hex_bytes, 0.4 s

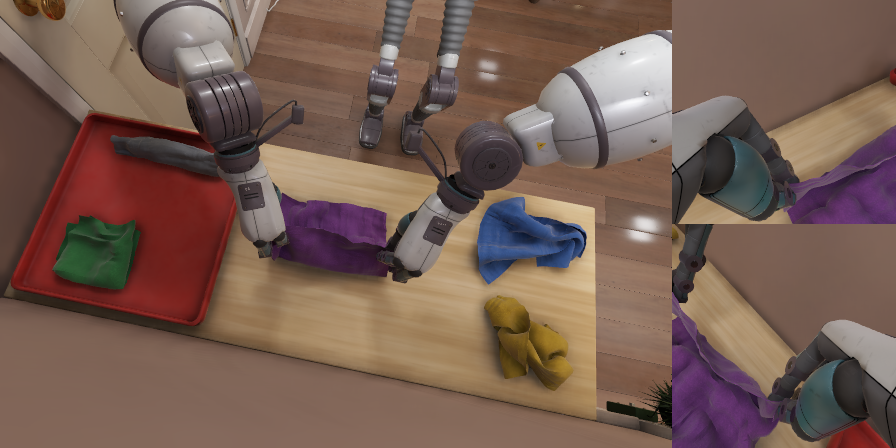R -95 661 184, 0 100 -3, 19 -3 -98, 0, tips 20 62 149, 34 68 156, 6 64 154. L 118 671 144, -27 96 0, 28 8 96, 0, tips 20 -51 153, 30 -63 155, 5 -60 153. Base. Camera 765, 3 96 29, 100 -3 0

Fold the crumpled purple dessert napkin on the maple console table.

8636CB8777627E8847FFF80080080080080080080080080082391D86197980885FFFF800800800800800800800800800800800800
